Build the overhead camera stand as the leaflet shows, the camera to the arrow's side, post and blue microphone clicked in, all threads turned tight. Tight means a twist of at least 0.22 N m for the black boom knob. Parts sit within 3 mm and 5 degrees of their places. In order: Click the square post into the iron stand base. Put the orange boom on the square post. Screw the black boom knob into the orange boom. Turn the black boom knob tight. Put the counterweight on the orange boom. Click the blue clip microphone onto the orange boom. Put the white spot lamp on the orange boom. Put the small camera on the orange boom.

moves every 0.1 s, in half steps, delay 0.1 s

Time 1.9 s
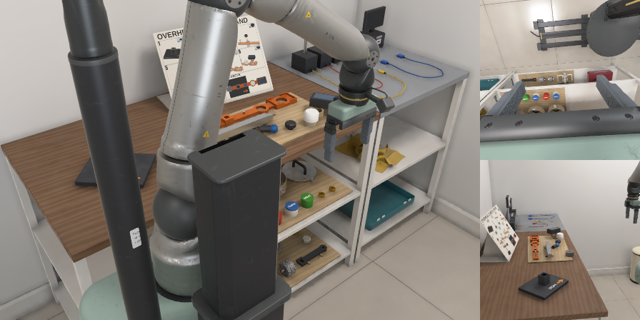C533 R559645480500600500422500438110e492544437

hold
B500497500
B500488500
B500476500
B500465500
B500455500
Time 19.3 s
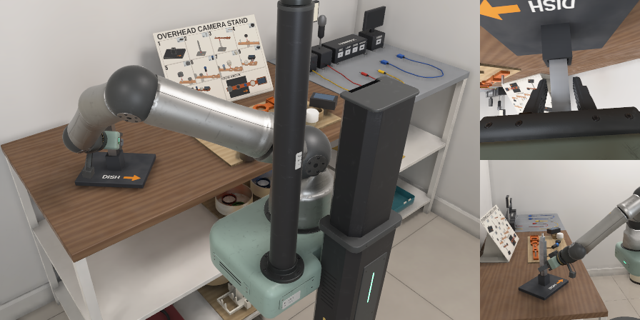C533 R404676540506557582400500507039e452589439

hold
hold
hold
hold
R499482473500500500517
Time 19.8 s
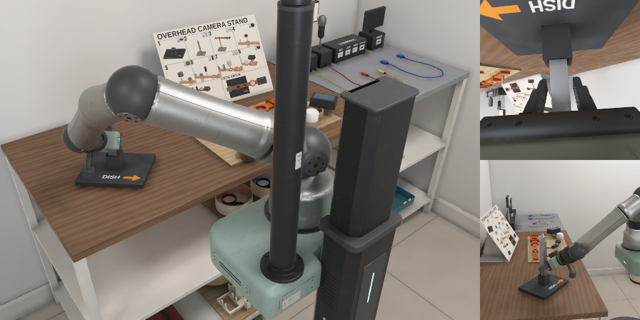C533 R404676540506557582400500507039e452589439

R497464446
R503456434495498498500
R516462439486496496500
R546480459470494493500
R574500480454490491500
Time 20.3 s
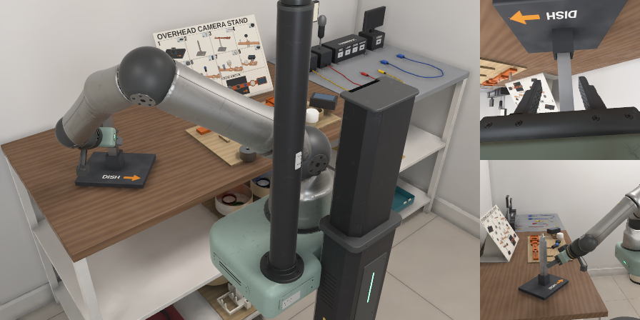C533 R409667525505566575400503503056e464574438

R594512511447484487500
R603512530447480487500
R598510554457480490500
R590506574466480492500
R579504587477480492500
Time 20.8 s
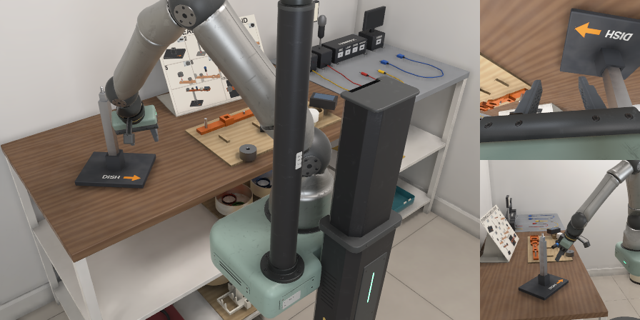C533 R434670535503591542402511482056e482554468

R573500598484482493500
R568500600487484494500
R564502603489484495500
R564502603492482494500
R564504603491482496500
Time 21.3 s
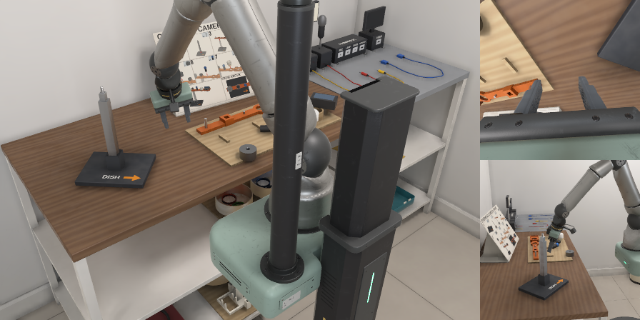C533 R452670563502595532407514465056e491553490

R565504601488484497500
R567508602485484495500
R566510599482482496500
R567512597481482498500
R567514595478484499500
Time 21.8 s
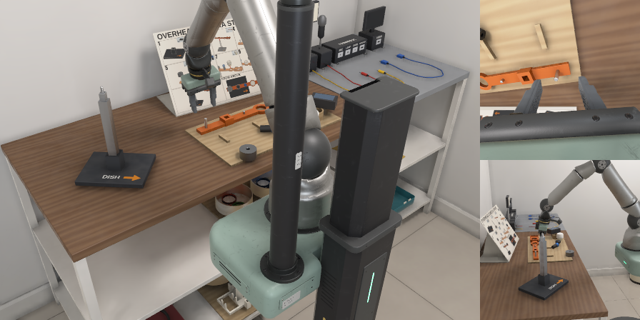C533 R470672590501599517415510449056e501561514

R564520592476486500500
R556530577478488501500
R541538555484490502500
R521548531493494501500
R506552511
